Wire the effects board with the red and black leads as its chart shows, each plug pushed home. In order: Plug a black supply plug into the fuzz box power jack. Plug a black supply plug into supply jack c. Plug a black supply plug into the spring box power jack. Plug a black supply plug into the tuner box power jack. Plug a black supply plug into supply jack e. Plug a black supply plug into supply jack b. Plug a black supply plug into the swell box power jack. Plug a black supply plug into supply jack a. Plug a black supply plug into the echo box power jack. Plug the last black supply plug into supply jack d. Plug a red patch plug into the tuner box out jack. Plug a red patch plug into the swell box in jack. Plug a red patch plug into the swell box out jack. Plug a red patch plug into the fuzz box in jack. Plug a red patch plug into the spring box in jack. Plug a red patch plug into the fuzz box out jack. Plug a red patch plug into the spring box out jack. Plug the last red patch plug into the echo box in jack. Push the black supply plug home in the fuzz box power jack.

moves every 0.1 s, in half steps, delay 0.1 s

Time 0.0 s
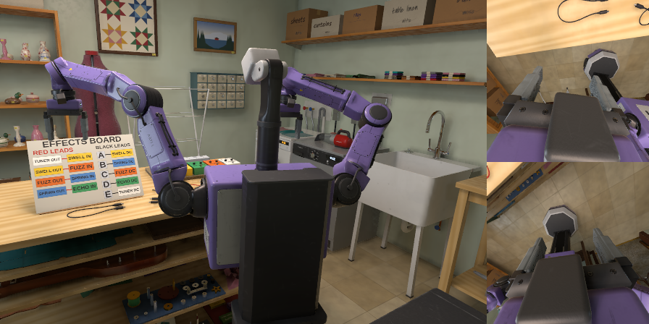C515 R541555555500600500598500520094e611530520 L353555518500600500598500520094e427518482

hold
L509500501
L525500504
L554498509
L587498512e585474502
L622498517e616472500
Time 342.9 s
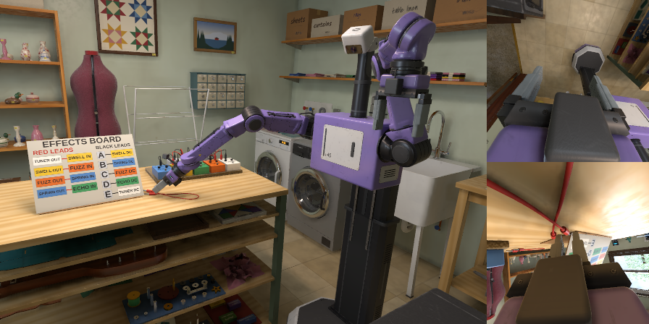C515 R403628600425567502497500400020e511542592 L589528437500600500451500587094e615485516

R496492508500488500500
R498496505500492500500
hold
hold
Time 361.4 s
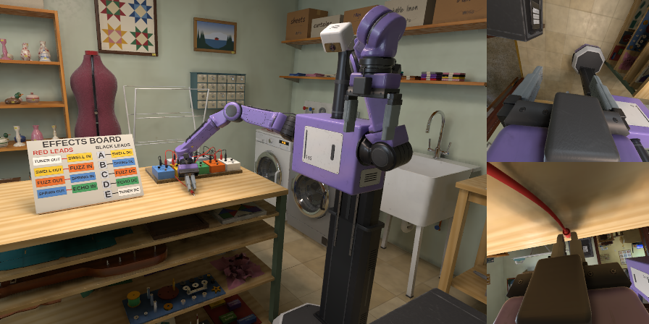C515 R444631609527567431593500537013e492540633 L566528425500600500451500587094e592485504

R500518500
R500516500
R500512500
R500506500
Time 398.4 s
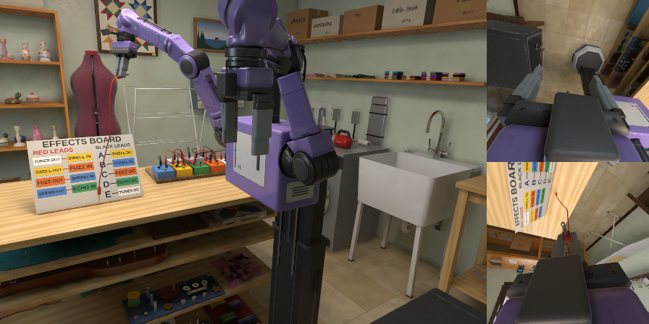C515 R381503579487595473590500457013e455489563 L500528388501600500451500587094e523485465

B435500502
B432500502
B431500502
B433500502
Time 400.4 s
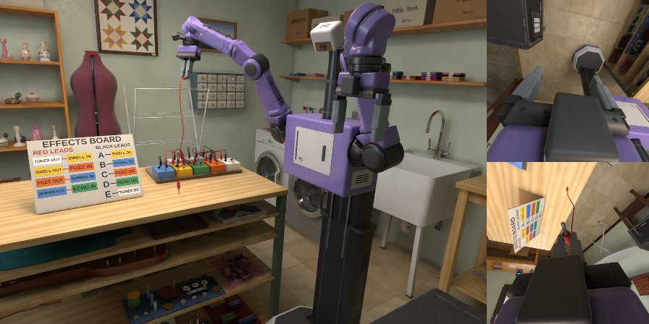C515 R437503609487596473591500458013e512489595 L558528419500600500450500587094e583485499

hold
hold
hold
hold
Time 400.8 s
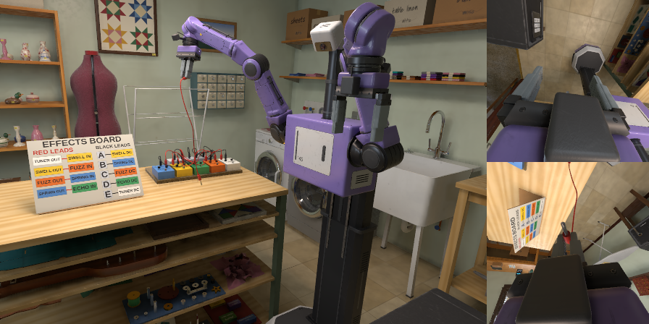C515 R437502610487595473591500458013e512489595 L558528419500600500450500587094e583485499

hold
hold
hold
hold
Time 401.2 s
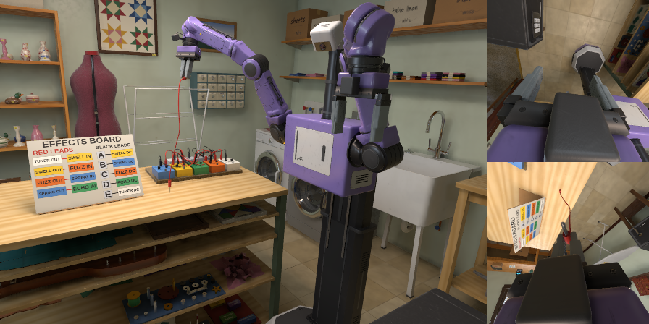C515 R437503609487596473591500458013e512489595 L558528419500600500450500587094e583485499

hold
R503508503500496500500
R506518506498492501500
R513536512496486501500
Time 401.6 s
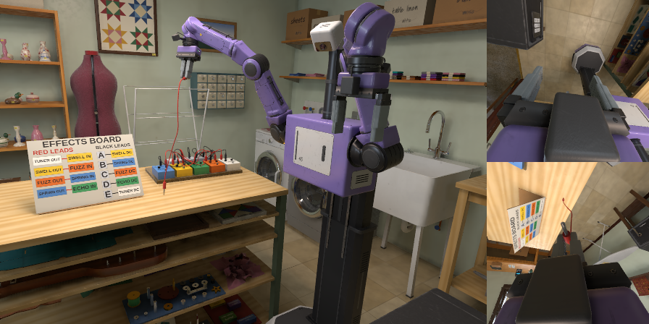C515 R437503610488595473591500459013e513489595 L558528419500600500450500587094e583485499

R519550519494480502500
R533564527492476503500
R546570535492478503500e516496467
R563570542492484503500e520496461
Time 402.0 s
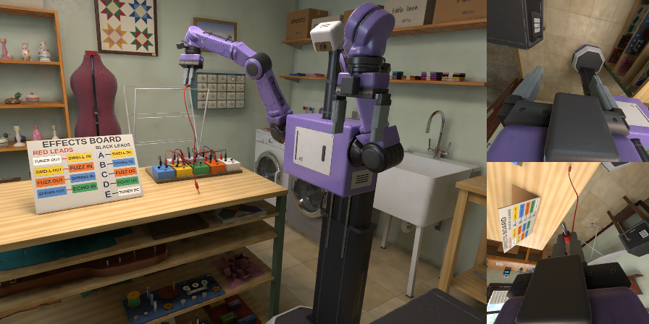C515 R441512613490594468595500470013e515488592 L558528419500600500450500587094e583485499

R575566546494490502500e521496463
R585566549494494502500e522494467
R590566551494498500500e518496473
R592574551494498500500e511500477
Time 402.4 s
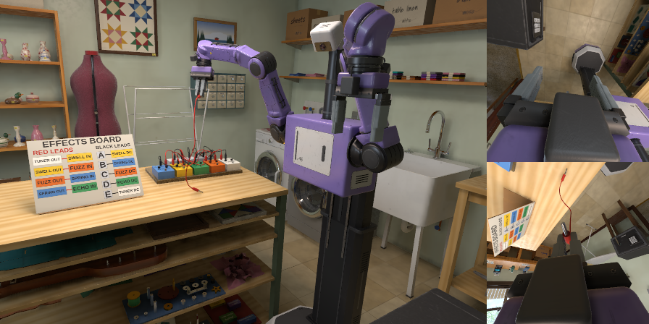C515 R453524621490593464597501475013e519487585 L558528419500600500450500587094e583485499

R592582551492500501500e501502485
R592594551490500501500e491506493
R590602551490500501500e480508503
R589610550490500501500e466512512
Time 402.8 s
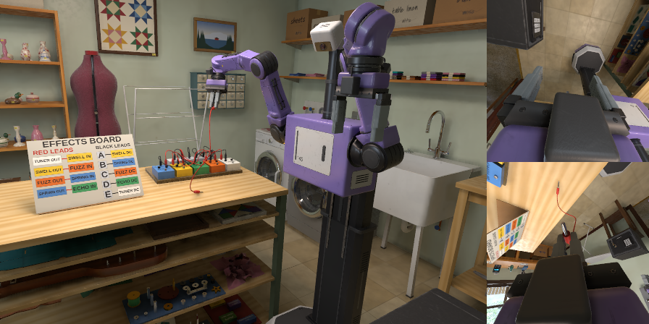C515 R469538630489590458597501475013e520487582 L558528419500600500450500587094e583485499

R589616550492500501500e455516522
R589622550494500500500e443522532
R589628550e436530541
R587630550e430538554
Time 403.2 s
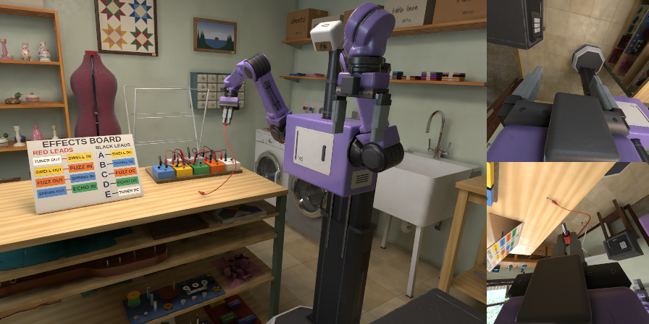C515 R484558639488588453597500475013e513489585 L558528419500600500450500587094e583485499

R585632549e428544567
R580634548e430550579
R575638546e436556590
R568640542502500499500e445562597
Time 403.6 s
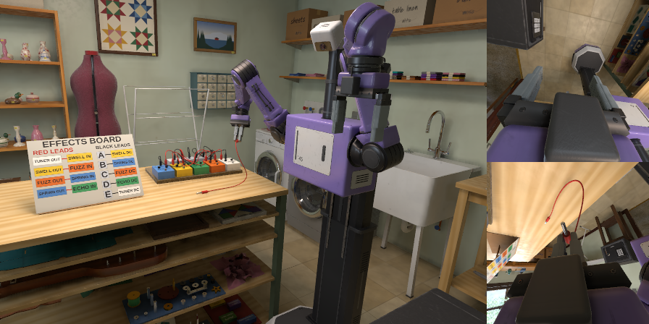C515 R498581648488587453597500475013e501496596 L558528419500600500450500587094e583485499

R562640538e453568601
R557638535e463572602
R552634533e473574600
R541624528e485570590
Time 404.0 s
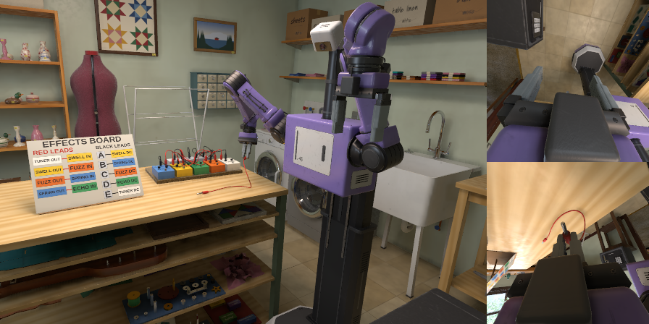C515 R508604654488587453597500475013e493507613 L558528419500600500450500587094e583485498

R533610520e491564577
R519594512
R509580507
R503568503
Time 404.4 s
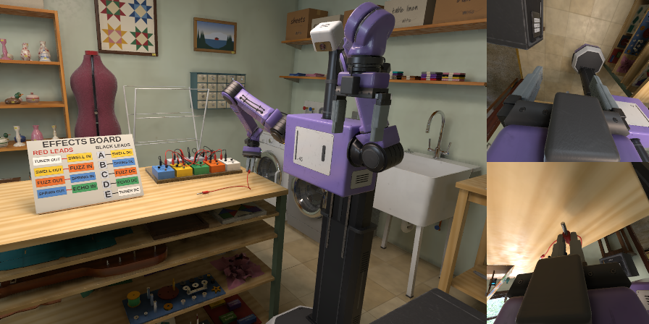C515 R513623658488587453597500476013e490518627 L558528420500600500450500587094e583485499

R500556500
R500540500
R498526501
R498514501
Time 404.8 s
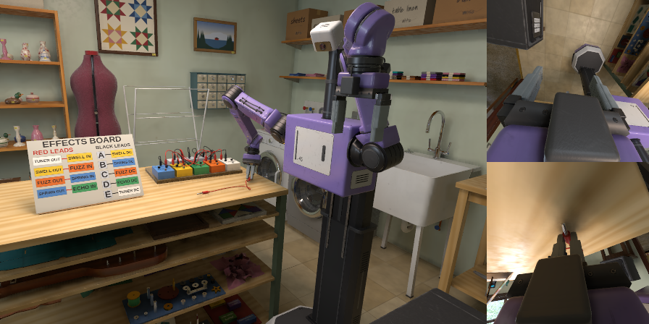C515 R514631658488588453597500476013e491523633 L558528419500600500450500587094e583485499

hold
hold
hold
R502500499500500500510
R502502499500500500506
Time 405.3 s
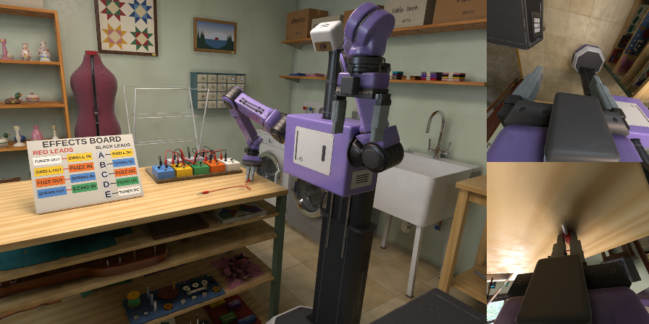C515 R513633658488588453597500476013e491524634 L558528419500600500450500587094e583485499

hold
R500500500
R500494500
R500488500
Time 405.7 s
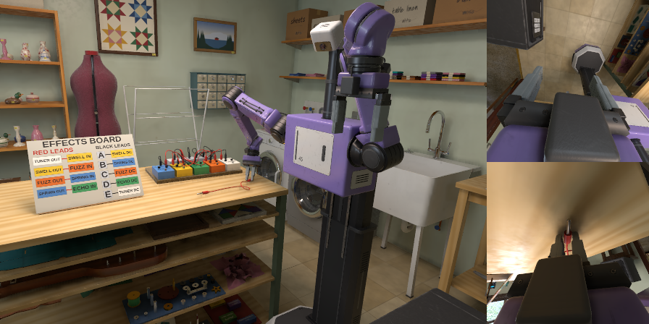C515 R514634658488588453597500476019e491524634 L558528419500600500450500587094e583485499

R500474500
R500460500500500500504
R497442499
R496428495498502501500e497466461
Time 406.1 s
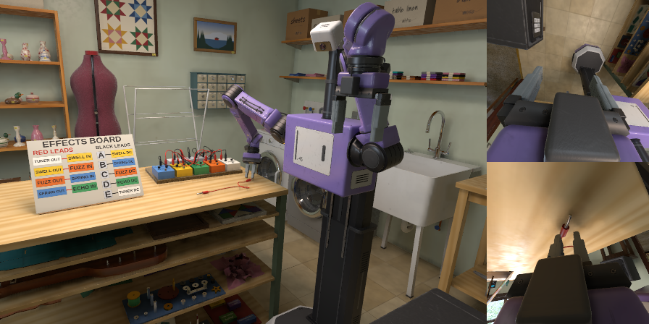C515 R513629658488588454597500476023e491522632 L558528419500600500450500587094e583485499

R484418484496508501500
R471412472492514503504
R449412450489524504500
R430414431485534505500
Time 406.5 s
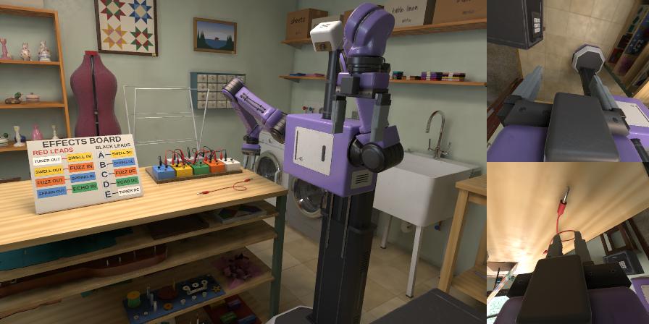C515 R510615655485587453596500470027e491515624 L558528419500600500450500587094e583485499

R412420418482542508500e535426418
R403430411481546511503e541430418
R402458411479548512500e540444433
R404490413479548514500e536458458
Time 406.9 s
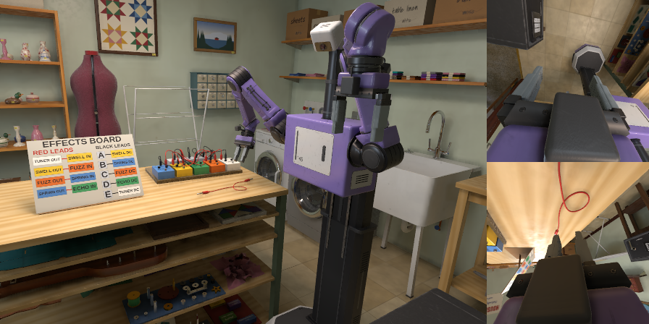C515 R496602641469581450586501449030e496502610 L558528419500600500450500587094e583485499

R409534421480548515500e519482493
R416566428482548517500e503502527
R425584437486544515500e490520550
R434584445489538512500e486528562
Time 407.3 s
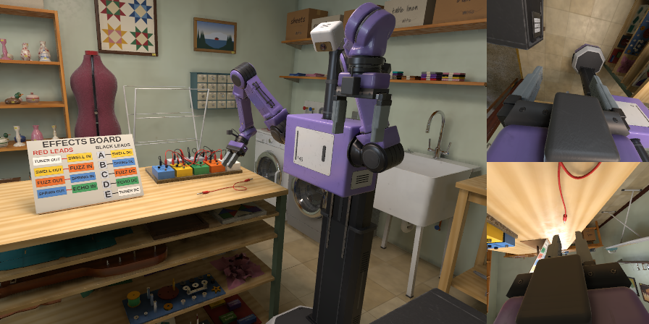C515 R481608627449572453568500427030e500498607 L558528419500600500450500587094e583485499

R451568458493530509500e485530556
R469548471494520506500e489524542
R484526484498512505500
hold
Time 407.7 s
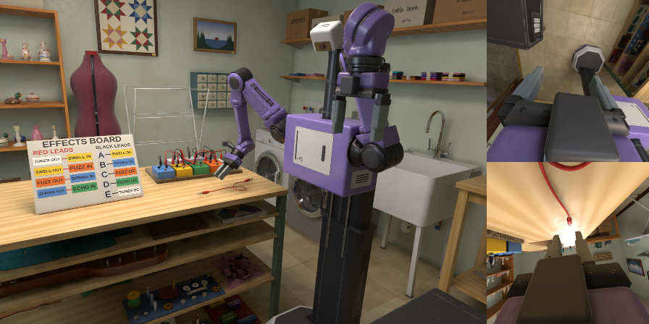C515 R473619621439567459556500417030e498502616 L558528419500600500450500587094e583485499

hold
hold
hold
R494504494
R483510487
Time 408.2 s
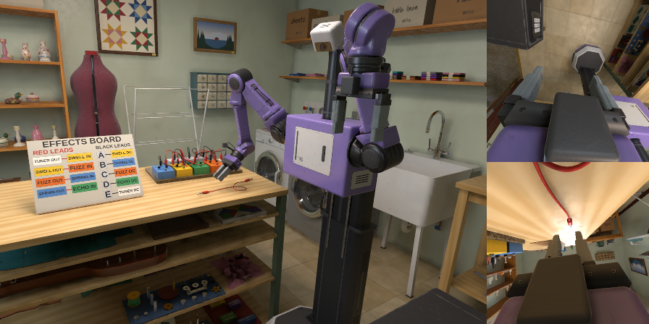C515 R472619620437567460554500416030e497503617 L558528419500600500450500587094e583485499

R468520475500502500500
R455532467
R448540461
R446546461500502500500e471534508
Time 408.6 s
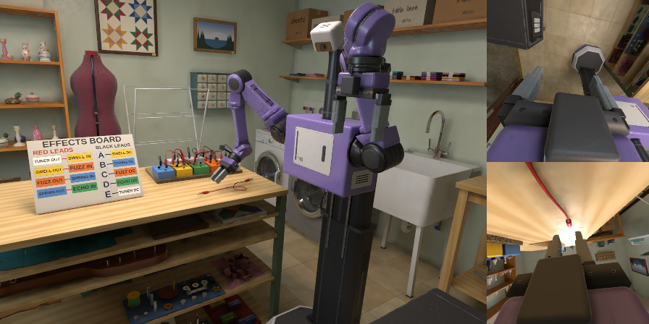C515 R468623616437567460554500416030e496505618 L558528419500600500450500587094e583485499

R458546470
R471542478
R483532489
R494522494
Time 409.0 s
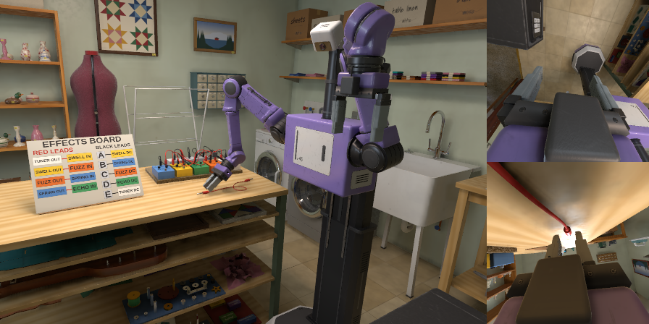C515 R460630611437567461553500415030e491511620 L558528419500600500450500587094e583485499

hold
hold
R500502500
hold
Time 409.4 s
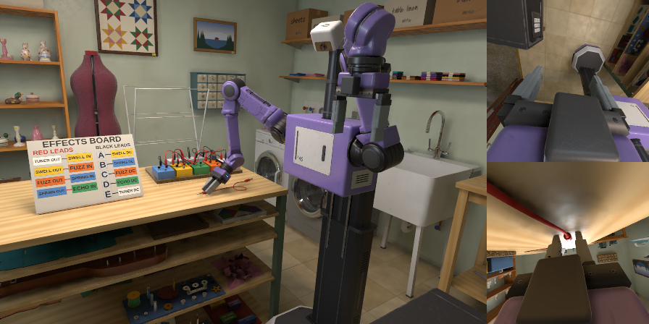C515 R459633610437566461553500415029e490513621 L558528419500600500450500587094e583485499

hold
R500502500500500500471
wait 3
R500496500
R500488500
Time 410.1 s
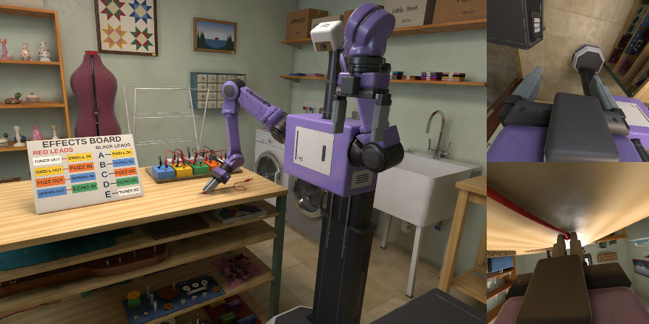C515 R459633610436566460553500415013e490513621 L558528419500600500450500587094e583485499

R497468497501500497500
R493444492502498495500
R481420481506494492500e541420418
R465400468510488486500e561408388
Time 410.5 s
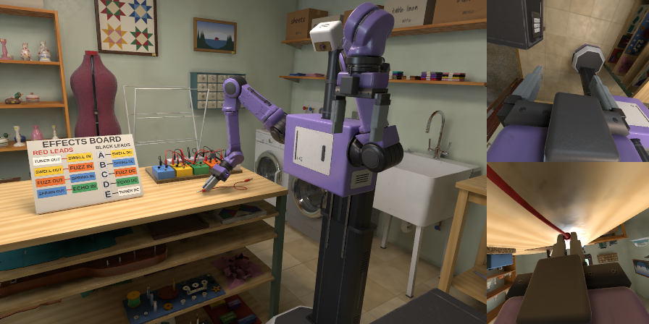C515 R459629610437567461553500415013e492509618 L558528420500600500450500587094e583485499

R448390453514482480500e576410366
R435384440519476474500e583426355
R425382435524474471500e579452354
R419380433526472470500e562478360
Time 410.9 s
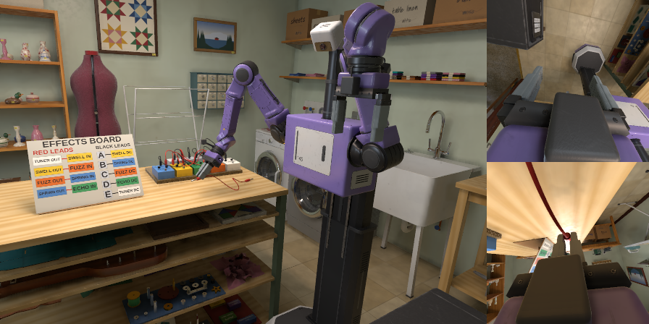C515 R451611603449576461561500421013e504494597 L558528419500600500450500587094e583485499

R419380433527472469500e543502375
R419382433527474469500e523516397
R419382433530474471500e505526422
R420380435531474472500e487528450
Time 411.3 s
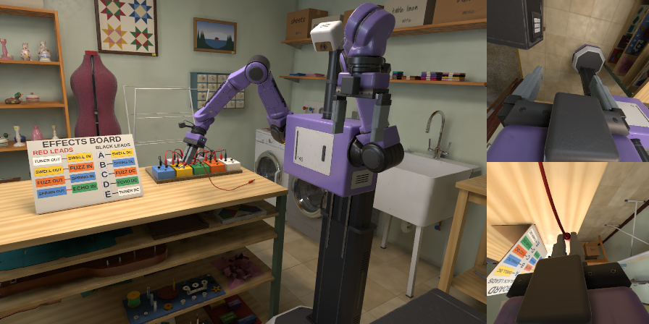C515 R438590591469589467573500432013e514492575 L558528419500600500450500587094e583485499

R420384441533472474500e467532473
R422392453534472476500e448534497
R426418481535468477500e431542515
R434450523535464479500
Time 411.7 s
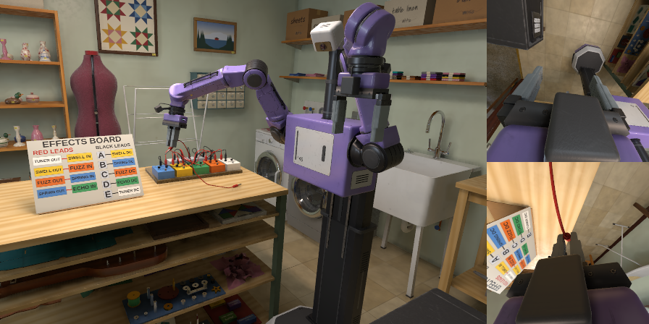C515 R424570580488598482584500445013e510497568 L558528419500600500450500587094e583485499

R442490571538458482500
R451526616539452484500
R457552644542448486500
R460566660543448489500
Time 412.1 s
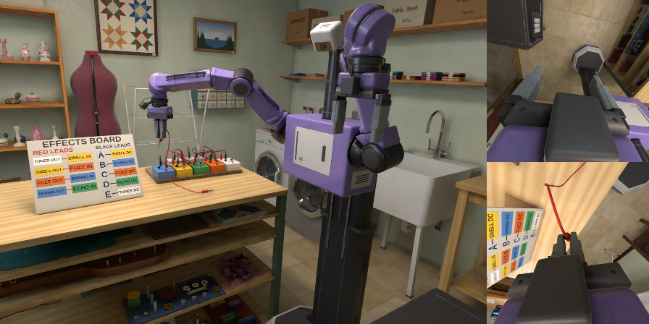C515 R414565588501600504594500467013e496506574 L558528419500600500450500587094e583485499

R460568664544446493500e451560517
R458568665546446497500
R456568666547444501500
R454568666546444505500
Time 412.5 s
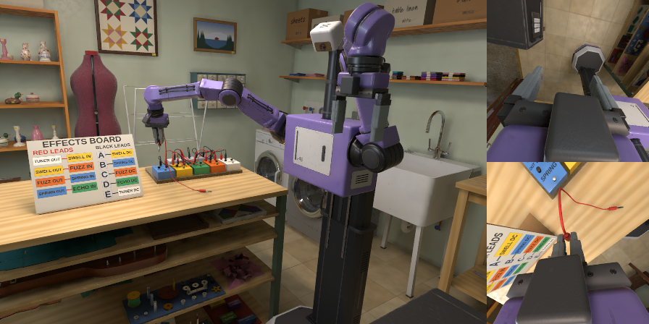C515 R406576614501596529600500498013e487516578 L558528419500600500450500587094e583485499

R453566664545446508500
R452564661543448513500
R454562649539452514500
R459562633532460512500
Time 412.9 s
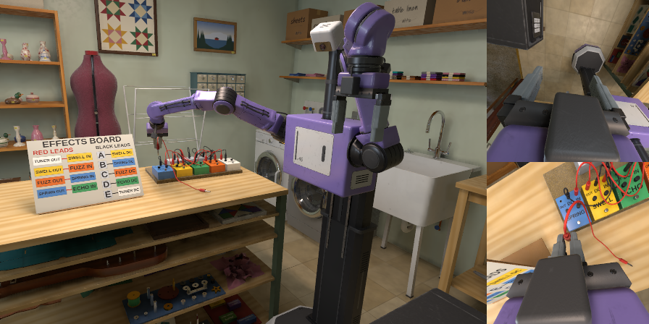C515 R398586638488586549597500525013e481524581 L558528419500600500450500587094e583485499

R465556607522472509500
R472552584513484508500
R478542558
R487530541
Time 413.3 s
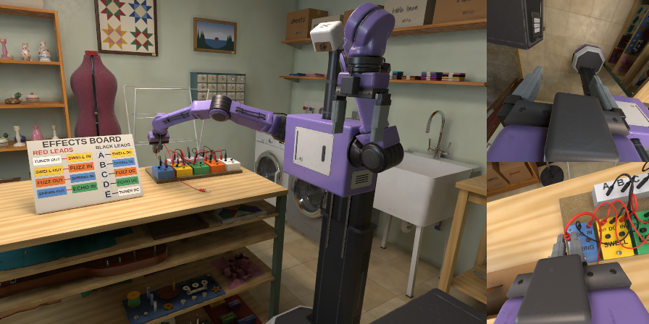C515 R390597660470575559589499546013e477532589 L558528419500600500450500587094e583485499

R493518523
hold
hold
R501502502
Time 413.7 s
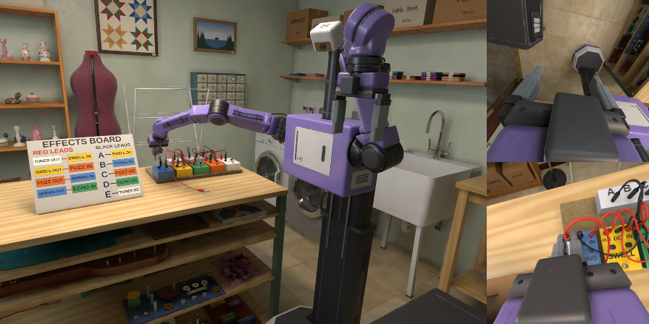C515 R388601665468574559588500547013e475537593 L558528419500600500450500587094e583485499

hold
hold
hold
hold
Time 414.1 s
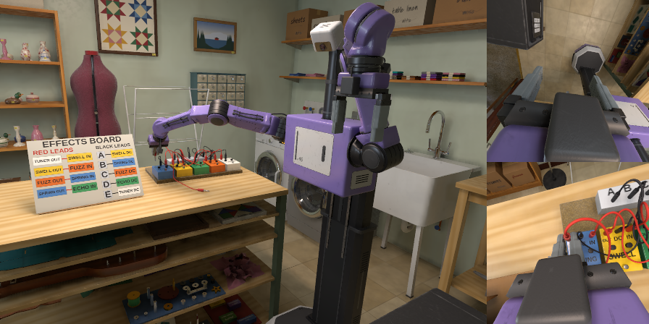C515 R388601666468574559588500547013e475537593 L558528419500600500450500587094e583485499

hold
hold
hold
R499508504
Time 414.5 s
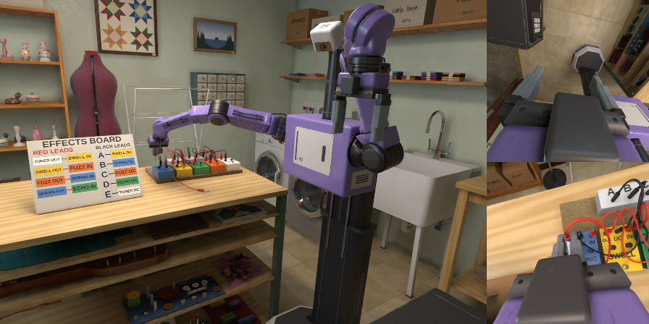C515 R388601666468574559588500547013e475537593 L558528419500600500450500587094e583485499

R497518510
R498532511
R495538510500498500500
R498538507
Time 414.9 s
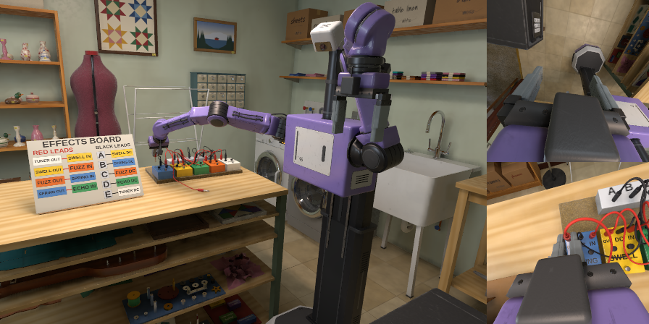C515 R387604667468574559588500547013e475539595 L558528419500600500450500587094e583485499

R499530503
R499520498
R499514498
hold
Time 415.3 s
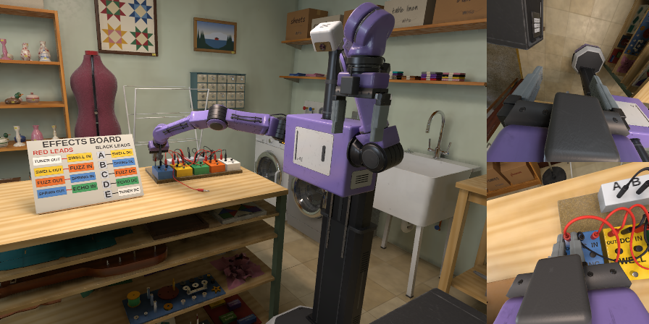C515 R387609668468574559588500548013e474543596 L558528419500600500450500587094e583485499

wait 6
R501500502
hold
hold
R501510502
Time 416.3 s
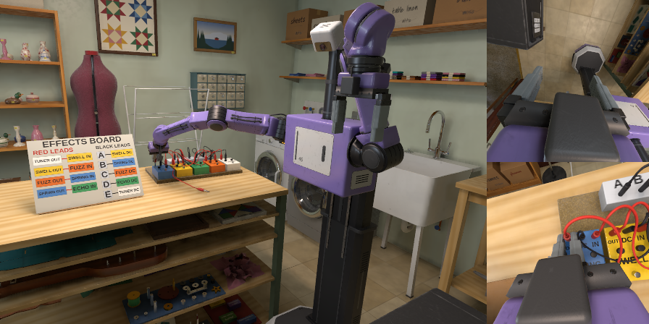C515 R387610667468574559588500548013e474543596 L558528419500600500450500587094e583485499

R501520502500502500500
R499528503500512500500
R499530503500520500500
R499530503500512500500
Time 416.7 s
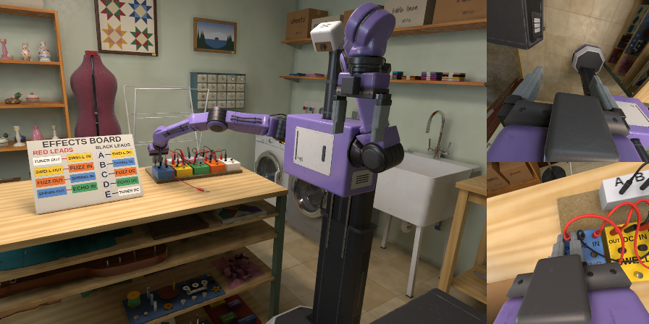C515 R387612667469574559589500546013e474545596 L558528419500600500450500587094e583485499

R499526503500492500500
R499526504497474499500
R499530504497466497500
R499528503497482497500
